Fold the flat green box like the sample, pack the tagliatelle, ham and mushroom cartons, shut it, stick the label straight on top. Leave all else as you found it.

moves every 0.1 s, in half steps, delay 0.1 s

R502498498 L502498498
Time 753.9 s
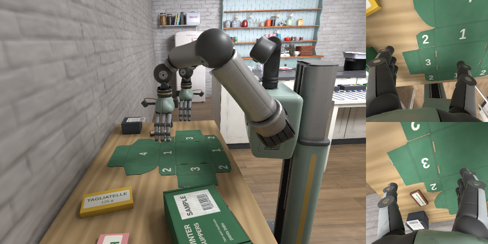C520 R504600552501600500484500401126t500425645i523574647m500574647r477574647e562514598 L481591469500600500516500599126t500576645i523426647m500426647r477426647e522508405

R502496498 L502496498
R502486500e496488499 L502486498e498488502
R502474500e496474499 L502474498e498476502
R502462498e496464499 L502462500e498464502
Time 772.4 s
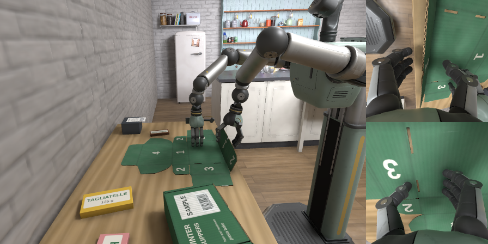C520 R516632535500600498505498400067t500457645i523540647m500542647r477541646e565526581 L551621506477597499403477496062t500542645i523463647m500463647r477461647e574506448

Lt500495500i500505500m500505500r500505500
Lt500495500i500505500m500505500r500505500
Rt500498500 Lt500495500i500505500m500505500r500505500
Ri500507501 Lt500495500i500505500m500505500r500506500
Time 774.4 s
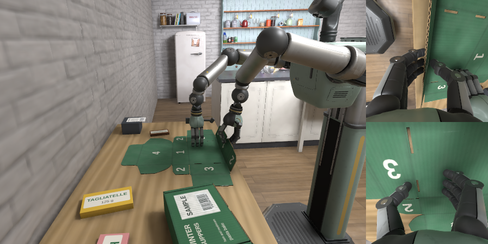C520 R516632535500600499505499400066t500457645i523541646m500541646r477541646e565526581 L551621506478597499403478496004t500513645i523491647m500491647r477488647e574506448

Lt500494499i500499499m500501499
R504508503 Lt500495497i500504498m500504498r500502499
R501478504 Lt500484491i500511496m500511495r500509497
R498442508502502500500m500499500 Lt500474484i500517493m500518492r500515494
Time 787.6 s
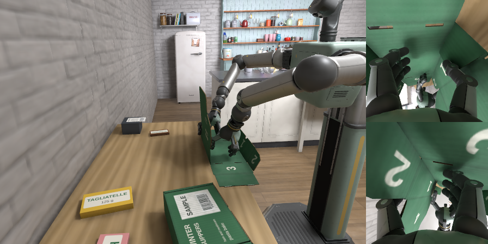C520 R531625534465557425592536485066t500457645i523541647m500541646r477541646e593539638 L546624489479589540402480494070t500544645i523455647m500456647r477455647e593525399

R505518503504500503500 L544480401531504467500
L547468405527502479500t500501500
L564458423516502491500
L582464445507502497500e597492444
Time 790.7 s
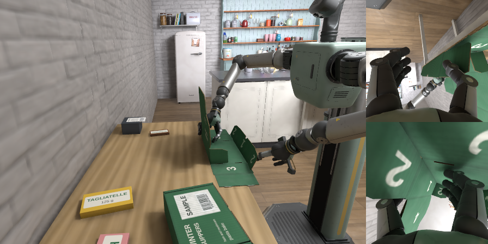C520 R531625534466557425592536485066t500457645i523542646m500541646r477541646e593540638 L585626468468571563406484471066t500542645i523458647m500459647r477458647e646537371

L419480537483480482500t500496500i500505500m500505500r500505500
L441488549483490484500t500495500i500505500m500505500r500505500
L465492554480498486500t500495500i500505500m500505500r500505500
Ri500507501 L484494550478502489500t500495500i500505500m500505500r500505500
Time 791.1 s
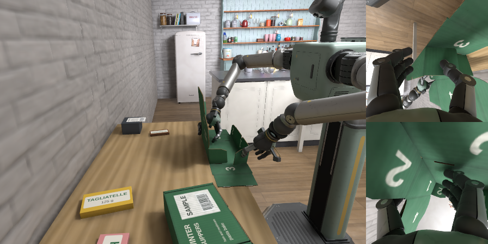C520 R531625534466557425592536485066t500457645i523542646m500541646r477541646e593540638 L570622476471581550409491460055t500536645i523463647m500464647r477463647e620536378

L497496546479504492500t500495500i500506500m500506500r500506500e399476557
L502498541483504493500t500495500i500506500m500506500r500506500
Ri500507502 L504500531487506495500t500501500i500506500m500506500r500506500
L506500524492510498500i500506500m500506500r500500499
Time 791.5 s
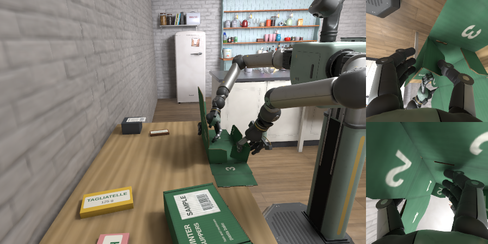C520 R531625534466556425592536485066t500457645i523542646m500541646r477541646e593540638 L569622485477589539407492464044t500531645i523469647m500470647r477469647e602531390

L509500518498510500500t500502500i500506500m500506500
Ri500507501 L507500514498510500500i500506500m500506500
Ri500507501 L508502512498510500500i500506499m500506499
L506502511500508500500i500506499m500506499
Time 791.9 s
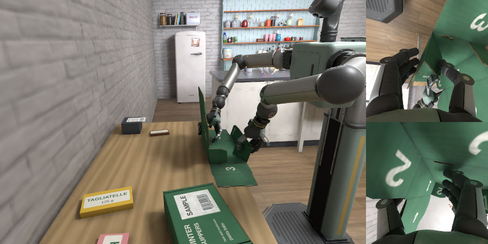C520 R531625534466557425592535485066t500457645i523541647m500541646r477541646e593540638 L570622489480590538404491472038t500533645i523477647m500477647r477468646e598531393

L506502511500508500500i500506500m500501500
L506500509500508500500i500505500
L505500507500506500500i500505500m500499500
Ri500507500 L505500507500506500500i500505500
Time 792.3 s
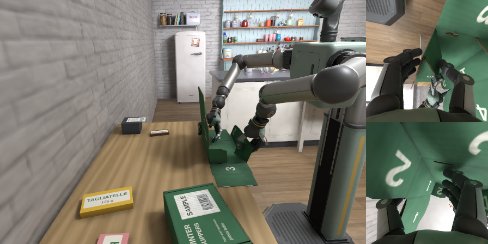C520 R531625534466557425592535485066t500457645i523541647m500541646r477541646e593540638 L571622491482590539403491477037t500533645i523483647m500479647r477468646e597531394

L505502505500506500500i500505500
L505502505500504500500i500505500
Lt500491498i500503499m500505499r500504500
Ri500506501 L502500500500502500500t500484496i500506497m500508498r500508499
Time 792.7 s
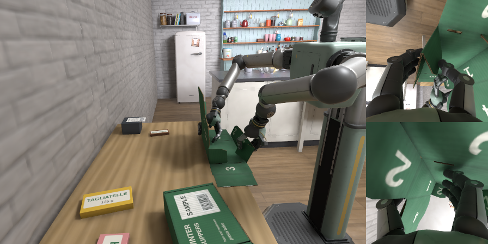C520 R531625534466557425592536485066t500457645i523542646m500541646r477541646e593540638 L572623492484590540402491480037t500533645i523488647m500479647r477468646e597532394

L500500500t500484496m500508498
Lt500485496i500509496m500509497r500508498
Lt500488497i500511496m500510497r500507499
Lt500489496i500512495m500510496r500507498
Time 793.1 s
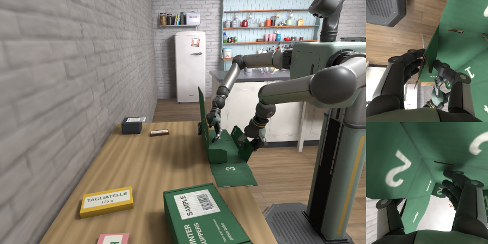C520 R531625534466556425592536485066t500457645i523542646m500541646r477541646e593540638 L572623492484590540402491481014t500518642i523492644m500486645r477477645e597532394

L500498498i500509496m500508497r500505499
Lt500488496i500513496m500512497r500509499
L500496498t500485494i500514495m500513496r500509498
Lt500482493i500515494m500514495r500509498
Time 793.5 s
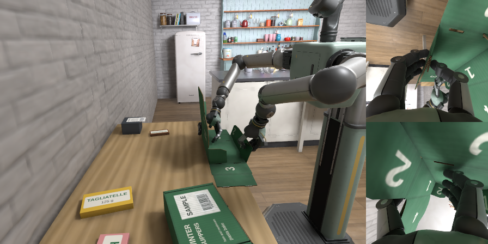C520 R531625534466556425592536485066t500457645i523541647m500541646r477541646e593540638 L572623492484590540402491481006t500515641i523496644m500491644r477484644e597532394

Lt500481491i500516492m500514494r500508497
Lt500478490i500518491m500517493r500510497
Ri500505501 L502490500t500488495i500510495m500510496r500506498
L504476501t500499500i500501500m500501500r500501500
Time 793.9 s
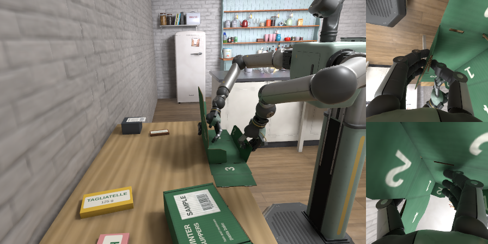C520 R531625534466556425592536485066t500457645i523541647m500541646r477541646e593540638 L572622492484590539402491481005t500515642i523498645m500492645r477486644e597531394

L506462501500500500500t500500499i500499500m500499500r500499500
L510454500t500500499m500499499r500498499
L508458479t500500499i500499499m500499499r500498500e519470485
L506470438t500501500m500499499r500498500
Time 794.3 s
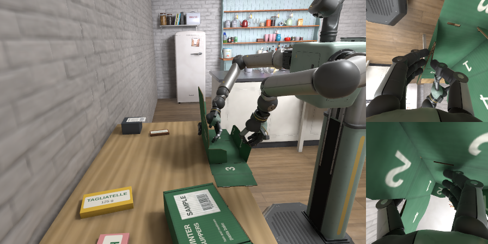C520 R531625534466556425592535485066t500457645i523541647m500541646r477541646e593540638 L573614491484590539402491481007t500516642i523495646m500491645r477484644e599526392

L502480407505496495500t500505500i500496499m500495500r500495500
L501490394517490485500t500511501i500487500m500487501r500490501
L495498391529482475500t500515502i500480501m500483502r500486502
L491504392539476469500t500517502i500478501m500482501r500484502
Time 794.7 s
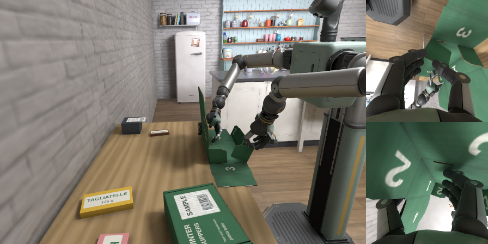C520 R531625534466557425592535485066t500457645i523541647m500541646r477541646e593540638 L573611468490586549404504472026t500524643i523485645m500480646r477476645e625529376

L490510396539474467500t500517502i500479501m500484501r500485501
L491516400534476470500t500516502i500482501m500485501r500486501
L494522415529482475500t500515501i500485501m500486501r500487501
L500534427522486482500t500514500i500487500m500487500r500487500
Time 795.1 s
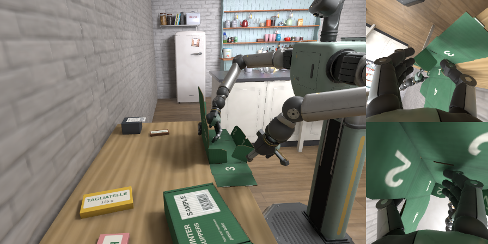C520 R531625534466557425592535485066t500457645i523541647m500541646r477541646e593540638 L572615445497570571415536461066t500544645i523460647m500460647r477457647e641533371

L501540433515490487500i500491500r500491500
L503542435514490489500t500505500r500496500
L502544447513492488500t500501500i500497500m500497500
L503552466508494491500t500499500r500502500
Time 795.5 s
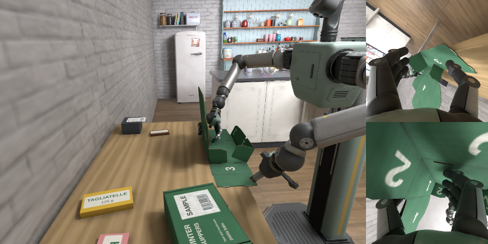C520 R531625534466557425592535485066t500457645i523541647m500541646r477541646e593540638 L573624433498563577421546460079t500551645i523453647m500453647r477451647e641535371

L502554488505496495500m500499500e471510504
Rt500501499 L504548513
L504532533
Ri500506501 L503512545
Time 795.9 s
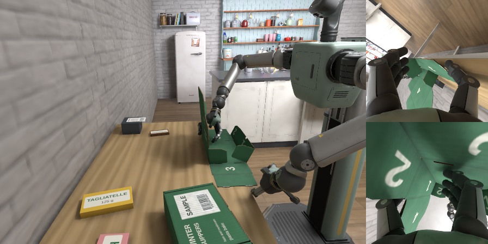C520 R531625534466557425592535485066t500457644i523541647m500541646r477541646e593540638 L574634435498562579423549459078t500548645i523453647m500453647r477452647e637538372

Rt500501500 L503488547499502504500
L507462536500508512500
L513450519499520526500t500501500
L515458507499534545500
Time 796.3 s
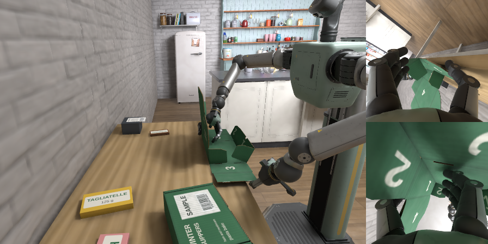C520 R531625534466557425592535485066t500457644i523541647m500541646r477541646e593540638 L575627442497562579412536468079t500550645i523453647m500452647r477452647e640536372

Rt500501501 L511470504501544557500
L509476504504548564500
L501478506503548566500
L494482511505548566500
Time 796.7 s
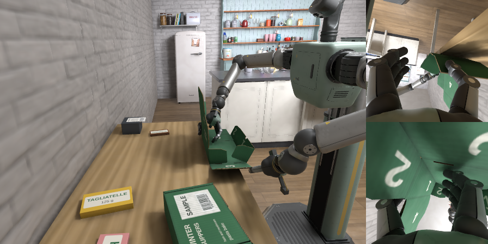C520 R531625534466557425592535485066t500457645i523541647m500541646r477541646e593540638 L576622442497559581401490503080t500550645i523453647m500452647r477452647e644535371

Rt500502500 L489486514507546567500
L483490515507544567500t500499500
L476492518509542569500e473498505
R503516505503500507500 L467494522509542569500e463498511
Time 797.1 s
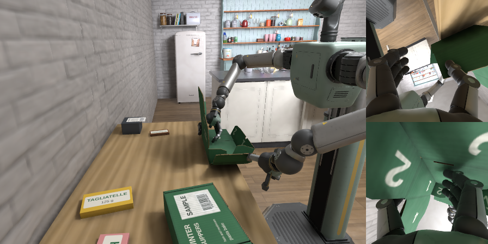C520 R531625534466557425592535485066t500457645i523541647m500541646r477541646e593540638 L573620445497553585420448529079t500549645i523453647m500452647r477452647e640535372

R505516505504500509500 L459496520508540571500e455500511
R505516505504502511500 L457498520509538569500
R505516505504502511500 L451500519506538571500
R503516505504502511500 L446502518504536572500t500502500
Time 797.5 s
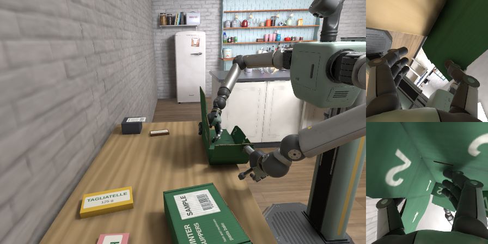C520 R532625534463554425590540484065t500458645i523540646m500541646r477541646e594540639 L561619450497545589477413543078t500548645i523453647m500452647r477452647e629536374

R503514505504500509500t500501500i500507501 L454500515503528558500
L476500507502514529500
R501516506505502507500 L495500503500504508500
Ri500508501 Lt500502500
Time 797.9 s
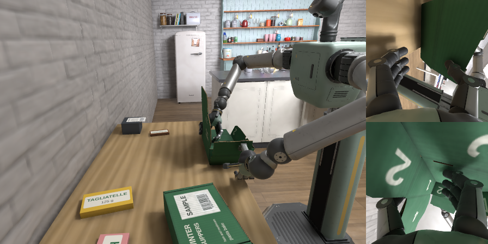C520 R532624534462554424590541484065t500458645i523540646m500541646r477541646e595541639 L556620451497543590499410543078t500548645i523453647m500452647r477452647e623537377

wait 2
Lt500502500
hold
L501500504t500502500
Rt500500499
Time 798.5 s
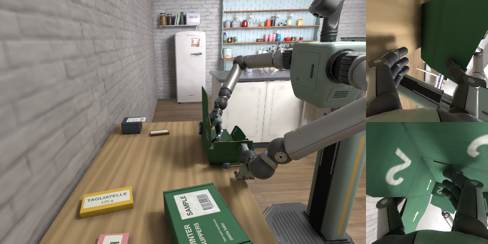C520 R532624534462553425590541484065t500458645i523540646m500541646r477541646e595541639 L556620452497544590499410544079t500549645i523453647m500452647r477452647e624537377

Ri500509501
hold
L503500505500498500500t500500499i500501500m500501500r500501500
L513504529496490499500t500496500i500505500m500504500r500504500
L527508558492478498500t500495500m500505500r500505500
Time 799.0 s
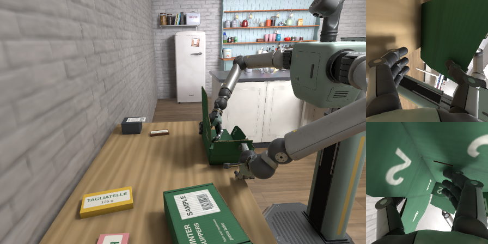C520 R532624534462554425590541484066t500457644i523541646m500541646r477541646e595541639 L558621456493545589496411545076t500548645i523455647m500454647r477454647e625537376

Rt500500501 L538502567486460497500i500505500r500505500
L541492559482444496500t500497500i500505500m500505500r500505500
L540484553481438494500t500498500i500505500m500505500r500505500
R501516504i500509501 L539484553480440490500t500496500
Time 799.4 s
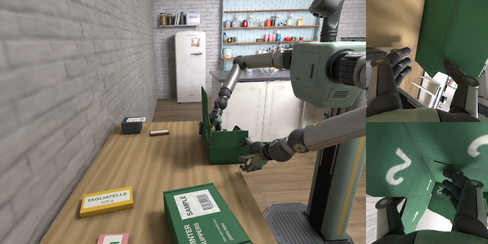C520 R532624534462553425589542484067t500457645i523541646m500541646r477541646e595541639 L566619468461557572472418550066t500544645i523461647m500460647r477460647e640537372

Rt500501500 L533484551480444486500t500493500i500503500m500503500r500503500
L529486549479450484500t500481498i500509499m500509499r500509499e458502508
Rt500502500i500510502 L518492542482468486500t500500501i500500499m500501500r500501500e429496517
L501500535488486489500t500504501i500498500r500499500e424496522
